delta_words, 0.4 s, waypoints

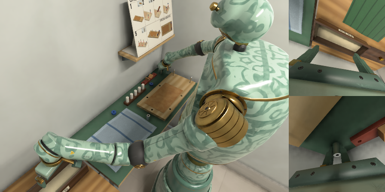R 190 863 1285, -19 88 42, -90 1 -43, 21. L -302 702 330, -23 97 10, -38 1 -92, 110. Base. Camera 882, 4 67 74, 100 -6 0

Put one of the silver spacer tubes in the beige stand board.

R right 22 up 47 near 6 close 21 L right 0 B500500500
